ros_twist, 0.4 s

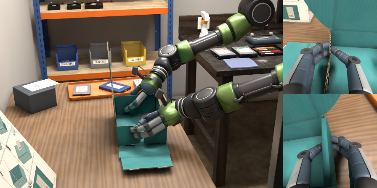R 475 -119 29, 71 8 -70, 0 -99 -11, 5, tips 0 -12 144, 12 10 145, -12 11 145. L 459 98 52, 90 6 -44, 4 -100 -5, 0, tips 0 8 144, 12 -7 146, -12 -6 147. Base. Camera 513 1135 596, -6 -92 -38, -100 8 -2

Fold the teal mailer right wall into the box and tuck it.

right_twist: {linear: {x: -0.005, y: 0.001, z: -0.007}, angular: {x: -0.19, y: -0.46, z: -0.02}}
right_gripper: {position: 0.000}
right_thumb: {thumb_x: 0.000, thumb_y: -0.003, thumb_z: 0.001}
right_index: {index_x: 0.000, index_y: 0.003, index_z: 0.003}
right_middle: {middle_x: 0.000, middle_y: 0.003, middle_z: 0.001}
left_twist: {linear: {x: -0.002, y: 0.000, z: 0.001}, angular: {x: 0.00, y: 0.00, z: 0.00}}
left_gripper: {position: 0.000}
left_thumb: {thumb_x: 0.000, thumb_y: 0.000, thumb_z: 0.000}
left_index: {index_x: 0.000, index_y: 0.000, index_z: 0.000}
left_middle: {middle_x: 0.000, middle_y: 0.000, middle_z: 0.000}
cmd_vel: {linear: {x: 0.000, y: 0.000}, angular: {z: 0.000}}
